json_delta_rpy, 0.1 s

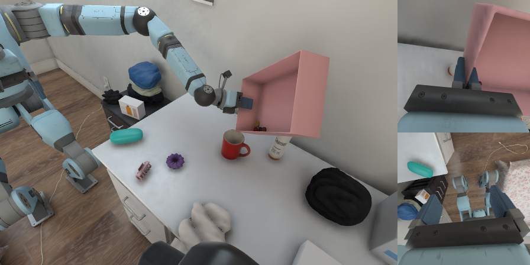R 508 64 336, 0 0 -100, 0 -100 0, 94. L 832 646 186, 68 69 -22, 62 -39 68, 3. Camera 1071 36 644, -43 56 -71, 76 65 6

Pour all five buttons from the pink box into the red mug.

{"left": {"position": {"x": 3.3, "y": 0.1, "z": -0.4}, "rotation": {"roll": 0.9, "pitch": -0.9, "yaw": -0.2}, "grip": 0.00}}
